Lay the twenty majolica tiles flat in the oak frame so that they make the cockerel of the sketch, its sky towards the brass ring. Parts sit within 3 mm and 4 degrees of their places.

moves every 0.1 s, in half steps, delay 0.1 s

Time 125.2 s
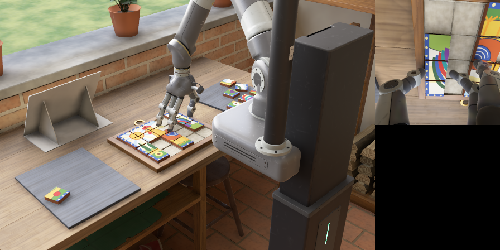C530 R495717651499600499429498429058t500458676i530593677m500539678r470595676e533565613

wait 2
R500494500
R504482501t500499500i500502499m500501500
R506472506503504499500i500505498r500504498
R508468513501512498500t500498500i500516492m500502500r500515492
R518472534501532498500i500517490r500520488
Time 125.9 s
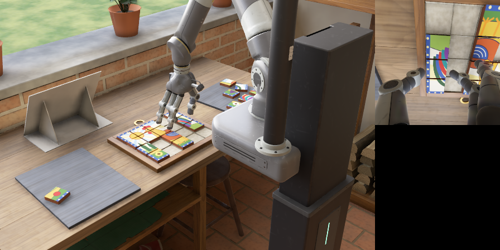C530 R495713651499600500428499430059t500458676i530596676m500540678r470596676e534563611

R530482555500552500500i500516490r500519488
R540492573500570500500i500513490r500515489
R549498586500584500500i500512491
R551500592500588500500i500508493r500506495
R552500594500590500500i500505496
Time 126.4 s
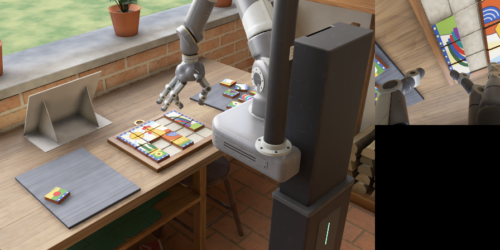C530 R506709670500600500401500487061t500457676i530622660m500541678r470622659e536565614

R552500594500590500500r500502498
R551500592500588500500i500504496
R551500592502588501500i500502498r500501499
R552500594503588499500
R552500594501590498500i500503497
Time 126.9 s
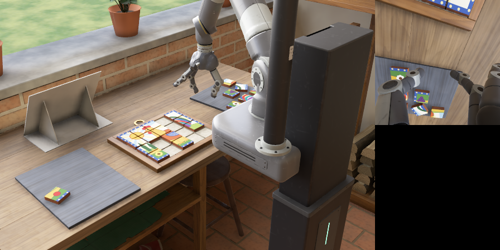C530 R519709693500600500421500561061t500457676i530623659m500541678r470624657e536574622

R550502593502588501500
R552502594502588501500
R553502592502588501500
R550504589502586501500
R547508584502580501500
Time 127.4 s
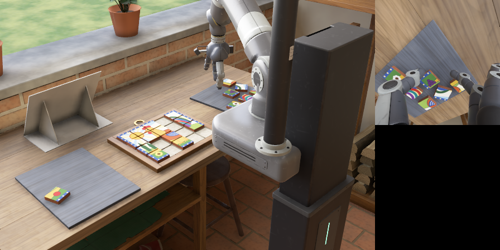C530 R535709722500600499504501600061t500457676i530623659m500541678r470625657e537597636

R540512573503570499500
R535514563503558499500
R524512546502542501500
R517510531502528501500
R509504518502516501500
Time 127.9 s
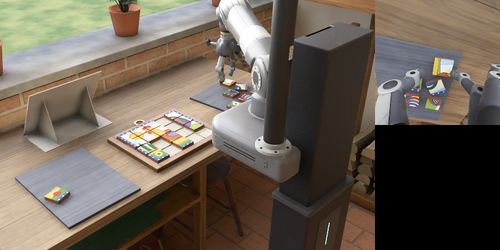C530 R545712738500600499557501582061t500457676i530623659m500541678r470625657e546621643

R504502508502506501500
hold
R502500501502500501500
hold
hold
